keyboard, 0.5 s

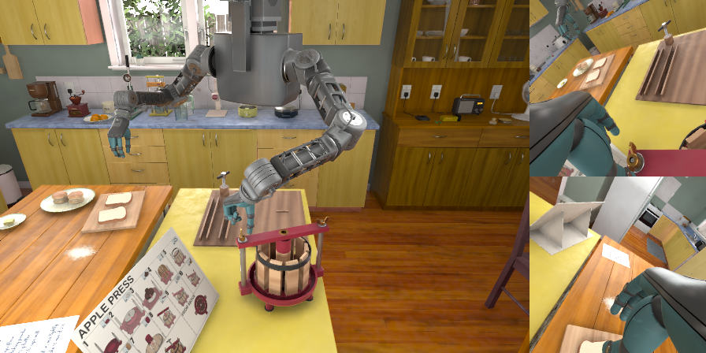R -573 490 1240, 1 100 -1, -15 -1 -99, 36, tips 15 22 124, 24 72 126, 6 72 125, -10 40 66. L -69 546 801, 1 100 -1, 73 -1 -68, 34, tips 15 -14 126, 16 -83 128, 4 -44 90, -10 -40 66. Base. Camera 1692, 0 44 90, 100 0 0

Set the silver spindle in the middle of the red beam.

L> z62 thumb 0 16 -3 index 7 -14 -2 middle 1 -47 17
